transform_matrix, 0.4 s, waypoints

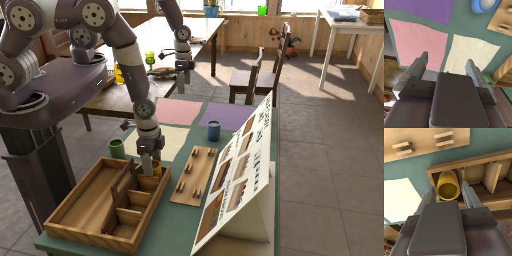R 394 -103 935, 1 0 -100, -4 -100 0, 66. L 409 301 1048, 0 0 -100, 0 -100 0, 94. Base. Camera 695 -816 1538, -19 83 -52, 98 21 -2
right matrix: 0.999 -0.038 0.007 0.394 -0.038 -0.999 0.000 -0.103 0.007 -0.001 -1.000 0.935; gripper: 0.066
left matrix: 1.000 0.000 -0.002 0.409 0.000 -1.000 -0.001 0.301 -0.002 0.001 -1.000 1.048; gripper: 0.094
base: 0.000 0.000 0.000

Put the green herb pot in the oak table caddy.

right matrix: 0.993 -0.115 -0.004 0.387 -0.115 -0.993 -0.002 -0.096 -0.004 0.002 -1.000 1.019
left matrix: 1.000 0.000 -0.003 0.409 0.000 -1.000 -0.001 0.301 -0.003 0.001 -1.000 1.048
